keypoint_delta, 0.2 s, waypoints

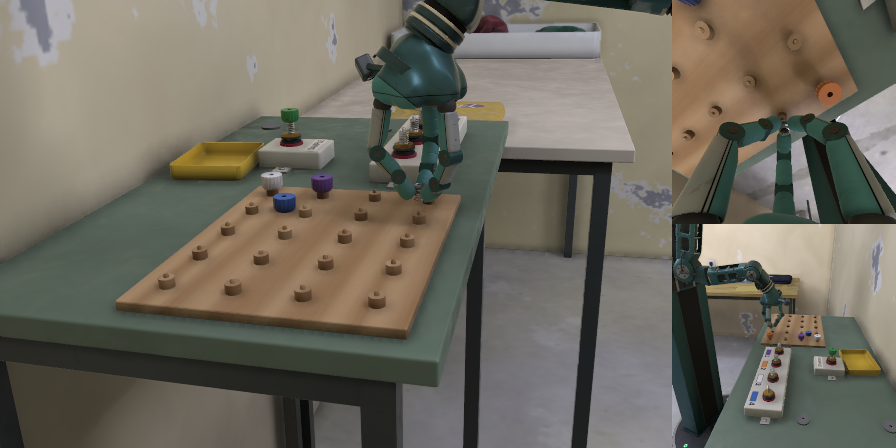R 82 240 775, 0 100 0, 99 0 12, 10, tips 0 -13 152, 12 7 152, -12 7 152. Base. Camera 292, -1 34 94, 100 4 0

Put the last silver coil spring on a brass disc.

R503473523510500502490500499t500502499i497498498m503498498 B500500500
